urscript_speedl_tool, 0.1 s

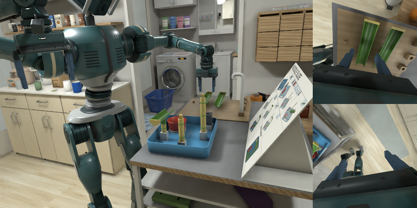R -297 105 609, 0 100 0, -77 0 -64, 110. L 253 333 1228, 0 100 1, 92 1 -40, 60. Base. Camera 423, -2 31 95, 100 8 0

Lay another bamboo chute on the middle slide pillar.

speedl(in_tool([0.000, 0.000, 0.000, 0.00, 0.00, 0.00]), a=5) # right
rq_move(0) # right
speedl(in_tool([0.000, 0.000, 0.000, 0.00, 0.00, 0.00]), a=5) # left
rq_move(116) # left
set_base([0.000, 0.000, 0.00])
